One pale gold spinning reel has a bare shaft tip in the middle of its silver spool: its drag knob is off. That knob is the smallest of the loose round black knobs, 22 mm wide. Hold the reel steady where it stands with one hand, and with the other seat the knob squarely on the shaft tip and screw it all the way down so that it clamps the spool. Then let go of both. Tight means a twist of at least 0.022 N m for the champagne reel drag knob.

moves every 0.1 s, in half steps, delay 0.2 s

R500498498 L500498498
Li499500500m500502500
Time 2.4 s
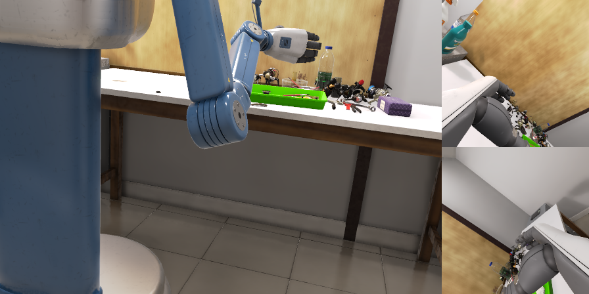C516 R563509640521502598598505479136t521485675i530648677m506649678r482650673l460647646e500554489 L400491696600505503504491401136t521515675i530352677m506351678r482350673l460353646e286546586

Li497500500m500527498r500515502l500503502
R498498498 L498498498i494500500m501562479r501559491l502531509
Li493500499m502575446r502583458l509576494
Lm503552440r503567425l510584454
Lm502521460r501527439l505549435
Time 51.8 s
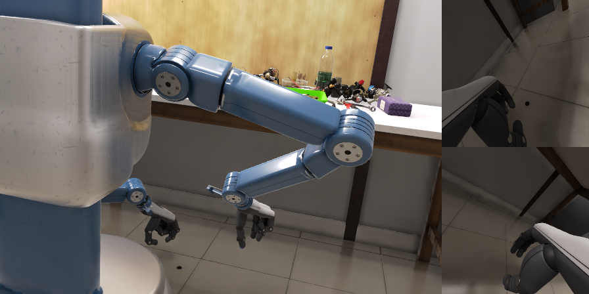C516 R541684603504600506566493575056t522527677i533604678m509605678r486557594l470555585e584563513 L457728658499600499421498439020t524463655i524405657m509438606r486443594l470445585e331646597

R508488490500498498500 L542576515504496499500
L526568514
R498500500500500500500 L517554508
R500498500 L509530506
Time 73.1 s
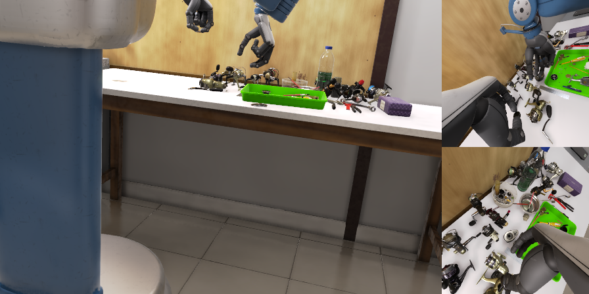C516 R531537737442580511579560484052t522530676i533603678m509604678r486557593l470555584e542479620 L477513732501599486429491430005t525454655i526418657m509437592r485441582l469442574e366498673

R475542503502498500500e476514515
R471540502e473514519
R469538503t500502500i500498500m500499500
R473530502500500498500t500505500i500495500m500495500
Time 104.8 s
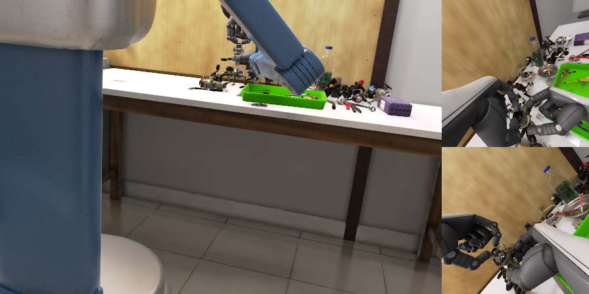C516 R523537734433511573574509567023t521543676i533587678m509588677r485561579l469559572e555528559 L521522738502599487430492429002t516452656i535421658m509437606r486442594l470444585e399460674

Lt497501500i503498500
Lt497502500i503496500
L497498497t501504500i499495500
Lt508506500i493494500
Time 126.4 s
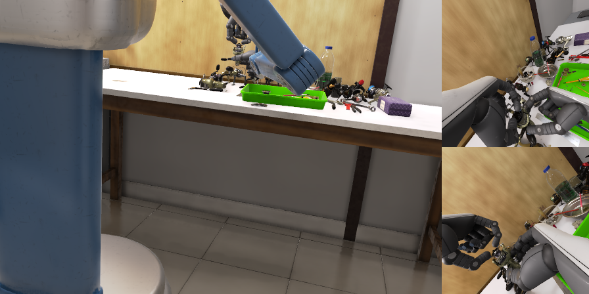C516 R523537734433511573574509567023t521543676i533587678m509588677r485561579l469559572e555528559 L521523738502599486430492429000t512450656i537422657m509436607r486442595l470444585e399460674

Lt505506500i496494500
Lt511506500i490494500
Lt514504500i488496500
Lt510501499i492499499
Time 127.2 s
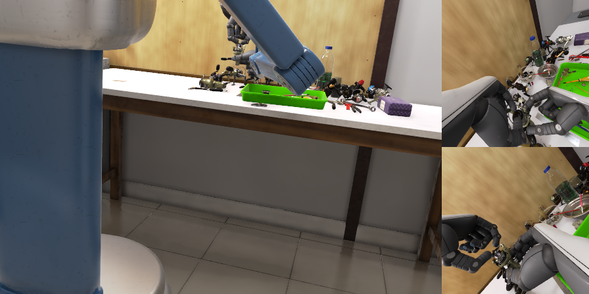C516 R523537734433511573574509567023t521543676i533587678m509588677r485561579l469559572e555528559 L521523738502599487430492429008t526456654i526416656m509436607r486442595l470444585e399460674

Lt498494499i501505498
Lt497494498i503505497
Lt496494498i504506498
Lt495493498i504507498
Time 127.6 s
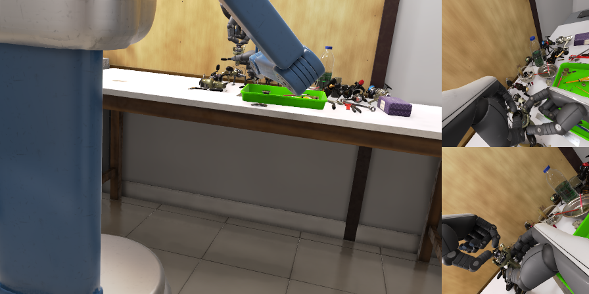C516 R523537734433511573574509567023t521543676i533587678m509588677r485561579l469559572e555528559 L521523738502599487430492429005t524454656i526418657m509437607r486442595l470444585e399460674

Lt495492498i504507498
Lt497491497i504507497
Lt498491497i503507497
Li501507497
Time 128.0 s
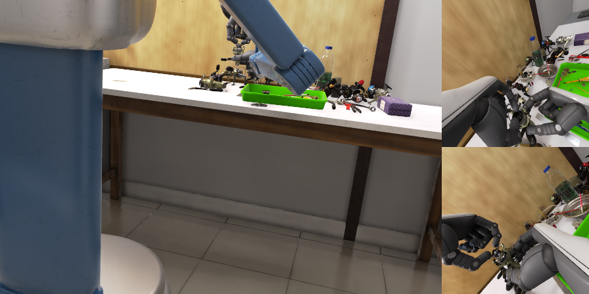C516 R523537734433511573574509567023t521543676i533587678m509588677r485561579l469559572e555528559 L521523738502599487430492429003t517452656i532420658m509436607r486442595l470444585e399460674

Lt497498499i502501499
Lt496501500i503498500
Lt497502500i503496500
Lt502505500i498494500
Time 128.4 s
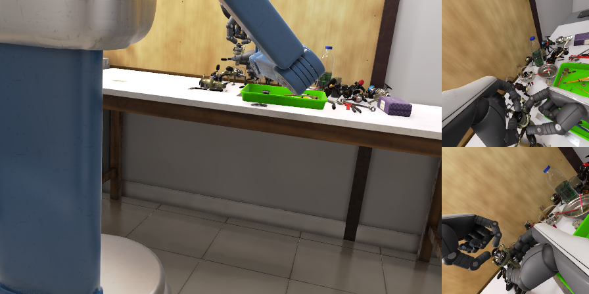C516 R523537734433511573574509567023t521543676i533587678m509588677r485561579l469559572e555528559 L521523738502599487430492429000t512450655i537422657m509436607r486442595l470444585e398460674

Lt509506500i492494500
Lt514506500i488495500
Lt512502500i490498500
Lt507498499i495502499
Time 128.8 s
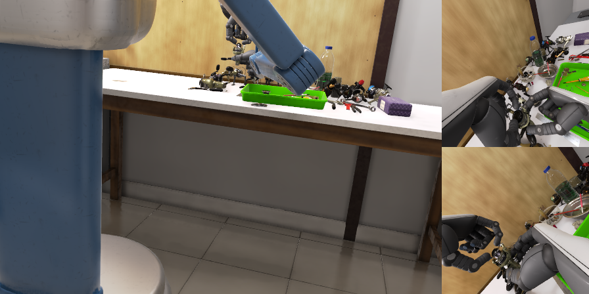C516 R523537734433511573574509567023t521543676i533587678m509588677r485561579l469559572e555528559 L521523738502599486430492429009t517456655i533415657m509436607r486442595l470444585e399460674

Lt502494499i499506499
Lt501492499i501508499
Lt499494499i501507499
Lt498494498
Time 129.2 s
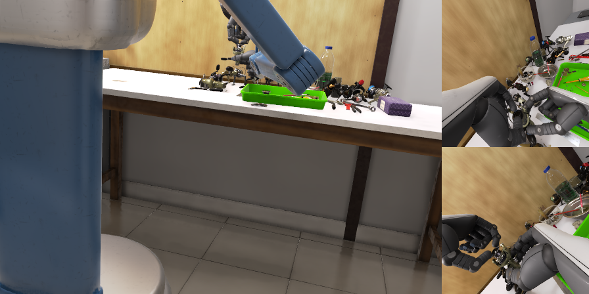C516 R523537734433511573574509567023t521543676i533587678m509588677r485561579l469559572e555528559 L521523738502599487430492429006t526454655i526417656m509437607r486442595l470444585e399460674

L497498497t497494498i501505498
Lt497494498i503506498
Lt496493498i504506498
Lt496492498i505507498
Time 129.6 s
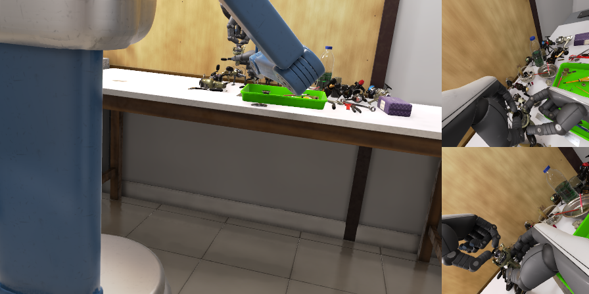C516 R523537734433511573574509567023t521543676i533587678m509588677r485561579l469559572e555528559 L521523738502599487430492429005t523454656i526418657m509437607r486442595l470444585e399460674

Lt495491497i504507497
Lt496491497i503507497
Lt498491497i501507497
Lt498497499i502502500
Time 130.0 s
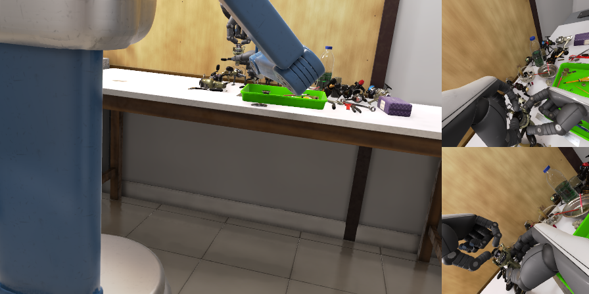C516 R523537734433511573574509567023t521543676i533587678m509588677r485561579l469559572e555528559 L521523738502599487430492429002t516452656i534421657m509436607r486442595l470444585e399460674

Lt497500499i503499500
Lt497501500i504497500
Lt500504500i501495500
Lt506506500i494494500
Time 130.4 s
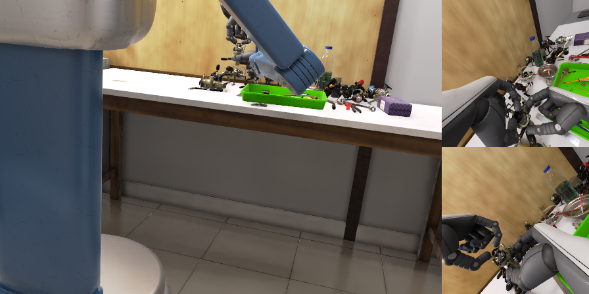C516 R523537734433511573574509567023t521543676i533587678m509588677r485561579l469559572e555528559 L521523738502599487430492429000t511451655i538422657m509436607r486442595l470444585e399460674

Lt512506500i489494500
Lt513504500i488496500
Lt509500500i493500500
Lt504496499i497504499
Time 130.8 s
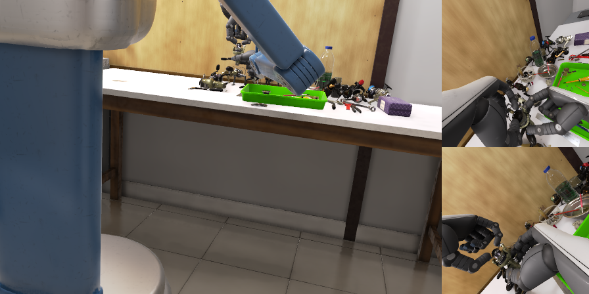C516 R523537734433511573574509567023t521543676i533587678m509588677r485561579l469559572e555528559 L521523738502599486430492429011t520457655i530414657m509436607r486442595l470444585e399460674

Lt501492499i500508499
Lt500492499i501508499
Lt499494499i501506499
Lt498494498
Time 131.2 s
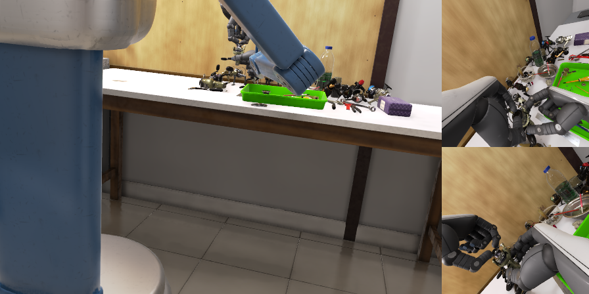C516 R523537734433511573574509567023t521543676i533587678m509588677r485561579l469559572e555528559 L521523738502599487430492429006t526454655i526418657m509437607r486442595l470444585e399460674

Lt497494497i503505497
Lt495494497i504506497
Lt495493497i505506497
Lt495492498i504507498
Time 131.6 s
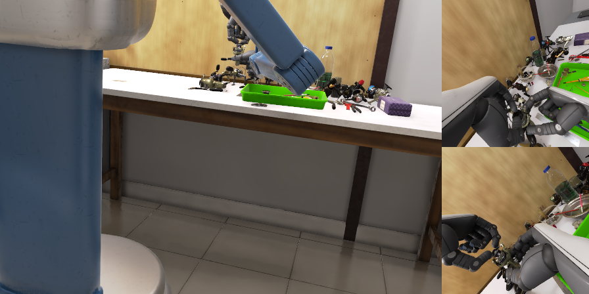C516 R523537734433511573574509567023t521543676i533587678m509588677r485561579l469559572e555528559 L521523738502599487430492429005t523454656i528418657m509437607r486442595l470444585e399460674

Lt496491498i503508498
Lt498491498i502507498
hold
Lt497498499i503500499
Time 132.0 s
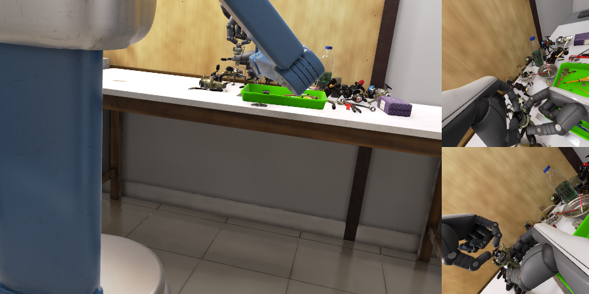C516 R523537734433511573574509567023t521543676i533587678m509588677r485561579l469559572e555528559 L521523738502599487430492429002t515452656i535421658m509436607r486442595l470444585e399460674

Lt496501499i504498499
Lt497502499i502496500
Lt503505500i497494501
Lt510506500i491494500
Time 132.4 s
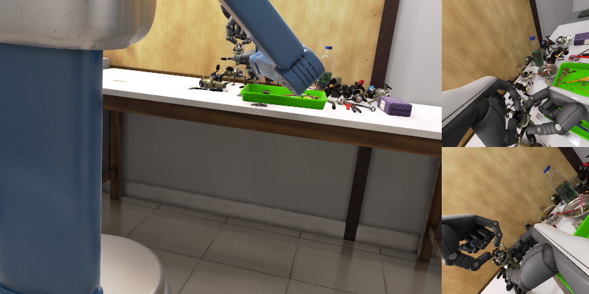C516 R523537734433511573574509567023t521543676i533587678m509588677r485561579l469559572e555528559 L521523738502599487430492429001t511451655i539421657m509436607r486442595l470444585e399460674

Lt514505500i488496500
Lt511502500i491499500
Lt505498499i495503499
Lt502494499i499506499
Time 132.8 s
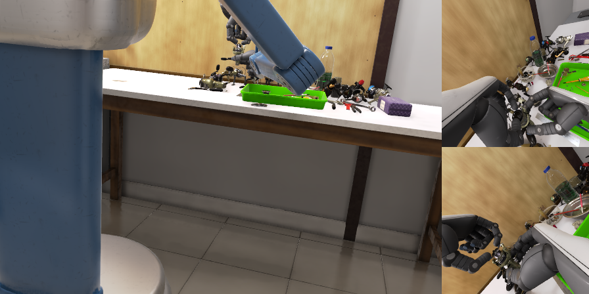C516 R523537734433511573574509567023t521543676i533587678m509588677r485561579l469559572e555528559 L521523738502599486430492429011t523457655i528414657m509436607r486442595l470444585e399460674

Lt501492498i501508498
Lt499494499
Lt498494499
Lt497494498i502505498
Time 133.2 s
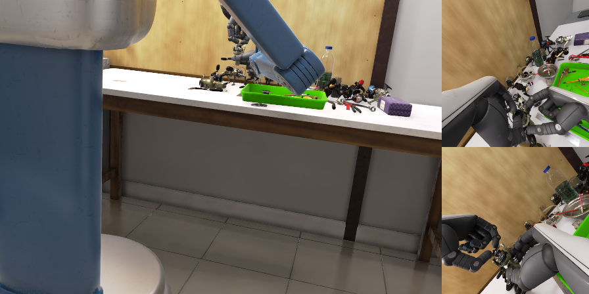C516 R523537734433511573574509567023t521543676i533587678m509588677r485561579l469559572e555528559 L521523738502599487430492429006t526454655i526418657m509437607r486442595l470444585e399460674

Lt496494498i504506498
L497498497t495493498i505506498
Lt494492498i504507498
Lt494492498i503507498
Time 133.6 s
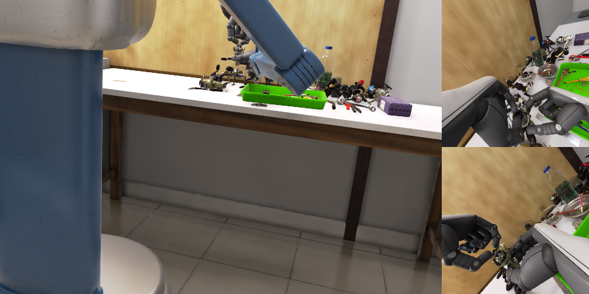C516 R523537734433511573574509566023t521543676i533587678m509588677r485561579l469559572e555528559 L521523738502599487430492429005t523453656i529418657m509436607r486442595l470444585e399460674

Lt495491497i502508497
Lt497491497i501507497
Lt499494498i500505498
Lt498498499i502500499
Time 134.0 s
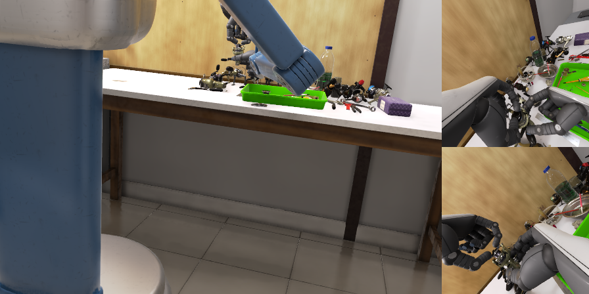C516 R523537734433511573574509566023t522543676i533587678m509588677r485561579l469559572e554528559 L521523738502599486430492429000t515451656i535422657m509436607r486442595l470444585e399460674

Lt496502500i504497500
Lt496503500i504495500
Lt501505500i499494500
Lt507506500i493494500
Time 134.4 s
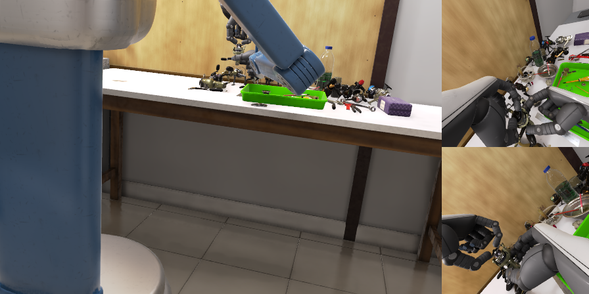C516 R523537734433511573574509566023t521543676i533587678m509588677r485561579l469559572e555528559 L521523738502599487430492429000t512450655i539421657m509436607r486442595l470444585e399460674

Lt512506500i489495500
Lt501500500i499500500
Lt498498500i501500500
Lt503499499i496497500m500501499r500500499
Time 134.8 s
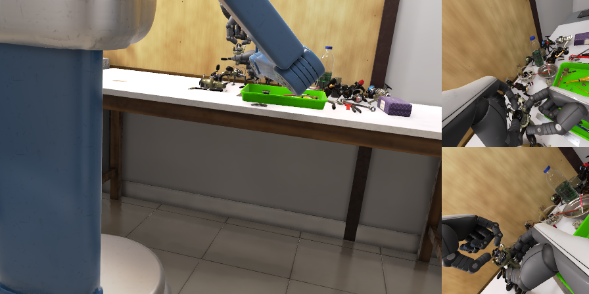C516 R523537734433511573574509567023t521543676i533587678m509588677r485561579l469559572e555528559 L521523738502599487430492429011t520457655i530414657m509436607r486442595l470444585e399460674

Lt507501499i492496500m500502499l500500499
Li494497500
Li497499500m500501499
L497494497t501504500i499496500
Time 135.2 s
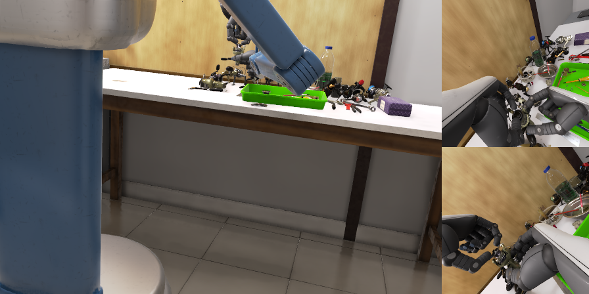C516 R523537734433511573574509567023t521543676i533587678m509588677r485561579l469559572e555528559 L521523738502599487430492429010t523456655i527411657m509438606r486442594l470444585e399460674

L496490499i499496499
L496480499
L494470501i499499500
L488458499
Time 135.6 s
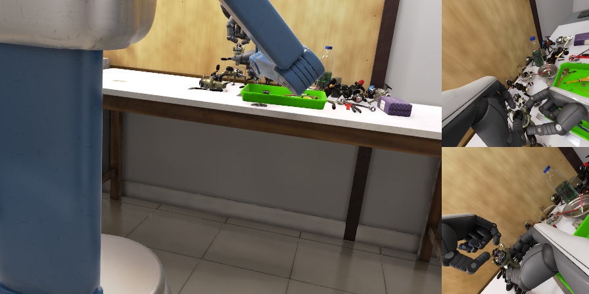C516 R523537734433511573574509567023t521543676i533587678m509588677r485561579l469559572e555528559 L521522739502599487430492429015t524460654i525407656m509438605r486442594l470444584e399460674

R497496497498502500500 L474452496
R496496499492502498500 L449456491
R496496501484504499500 L424466484e418492529
R497496505478506497500 L408478480e403496530
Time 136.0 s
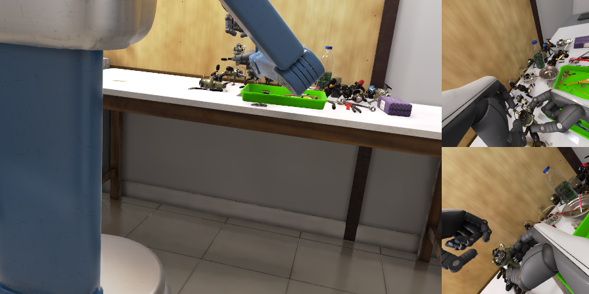C516 R523537733433512574575510566023t521543676i533587678m509588677r485561579l469559572e554528558 L518514738502599487430492429017t524460654i524407657m509438605r486442594l470444584e395456676

R497496505472508496500 L407484476500498498500e400498527
R499500504470508498500 L409492474507496495500
R501494504470508498500 L412494471514494491500
R497494505470508496500 L418498470521490488500
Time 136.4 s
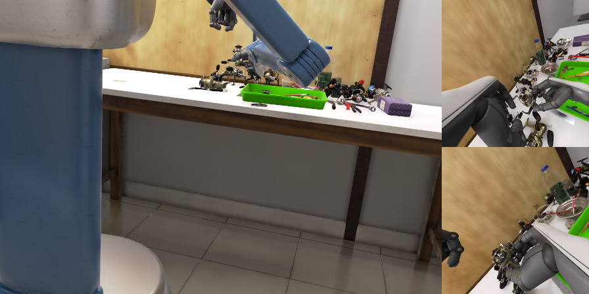C516 R523538735438525574578520559023t521543676i533587678m509588677r485561579l469559572e558522561 L500510734504599490431496428017t524460654i524407657m509438605r486442594l470444584e372454683

R497496505468508495500e508456549 L425506469525488487500
R498498508468506497500 L433508471526488485500
R500496508470506498500 L435508472528488486500
R498500508470508498500 L433512471528488486500
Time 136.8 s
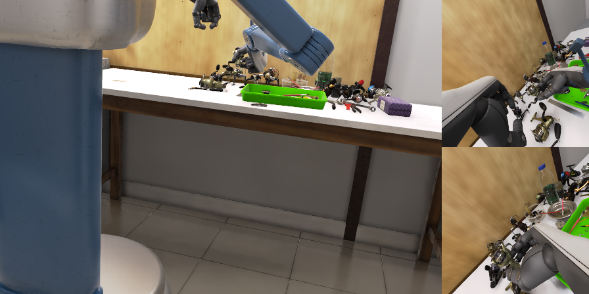C516 R524539736443543570582531548023t521543676i533587678m509588677r485561579l469559572e562515569 L484510729514599509437516424017t524460654i524407657m509438605r486442594l470444584e347457685

R498496508470508496500 L435510472528488484500
R496496507470508496500 L435510472528488484500
R498496510470508498500 L435510472528486486500
R498496510470508498500 L435512472528486486500
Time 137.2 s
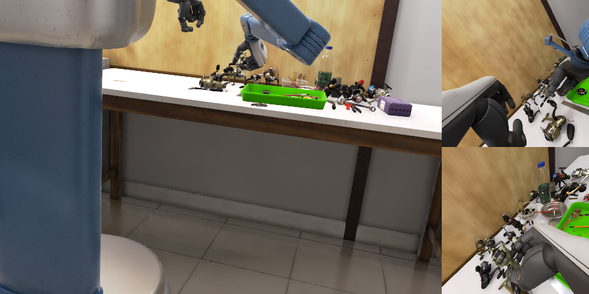C516 R524541737448559562585539536023t521543676i533587678m509588677r485561579l469559572e561508579 L471511724524592531448540424017t524460654i524407657m509438605r486442594l470444584e329466682

R498498510468508497500e475468570 L438512472528488486500e449554473
R496500507468506497500e472466572 L450510477523490487500e462542477
R496500507469506500500 L465506484516492491500
R496504507469506500500 L481502492
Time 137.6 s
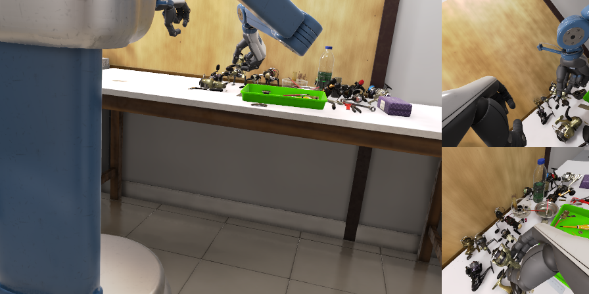C516 R524542739452572550587544521023t521543676i533587678m509588677r485561579l469559572e557503591 L458512719530580552460560431017t524460654i524407657m509438605r486442594l470444584e316478676

R496506507469506501500 L495502497502498500500
R494508507471506502500
R495510505471506502500
R495508505471506502500
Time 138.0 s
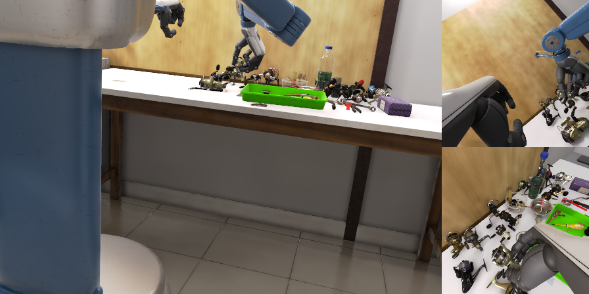C516 R523544740453581534587548506023t521543676i533587678m509588677r485561579l469559572e551497604 L455513718531576557464564433017t524460654i524407657m509438605r486442594l470444584e312481674

R495508505469506501500 L497496497
R493514503469506503500
R493518503473504502500
R496520499479504502500
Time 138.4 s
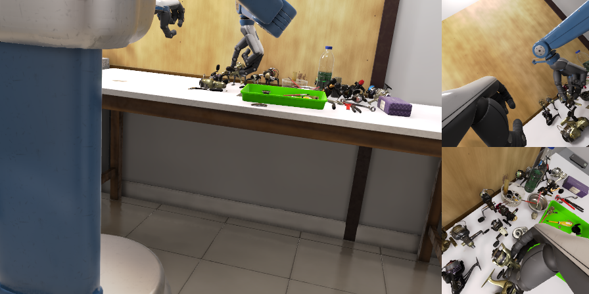C516 R522548740451586517586550491023t521543676i533587678m509588677r485561579l469559572e541491617 L455513718531577557464564433017t524460654i524407657m509438605r486442594l470444584e312482674

R497516497484504501500
R497510495
R498506498
R501506496
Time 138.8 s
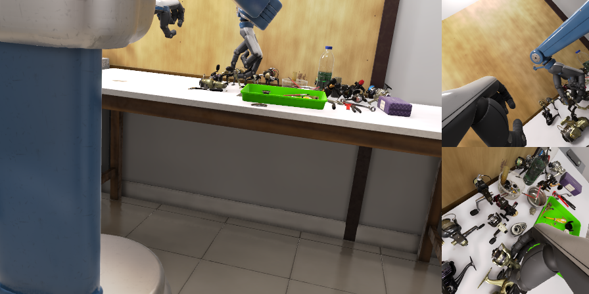C516 R521552740450586504584550481023t521543676i533587678m509588677r485561579l469559572e530486627 L455513718531577557464564433017t524460654i524407657m509438605r486442594l470444584e312481674

hold
R498500498 L500498498
hold
hold
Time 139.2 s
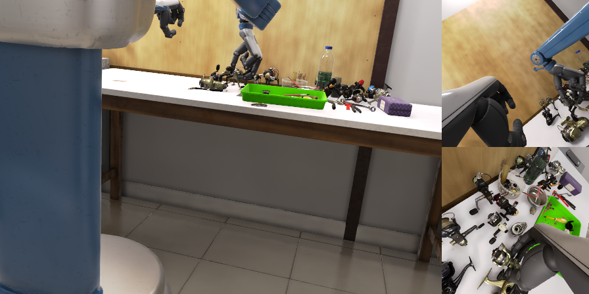C516 R521554740450587505585550481023t521543676i533587678m509588677r485561579l469559572e529486627 L455513718531577557464564433017t524460654i524407657m509438605r486442594l470444584e312481674

hold
hold
R499498496500500498500
L502498500
R498498498
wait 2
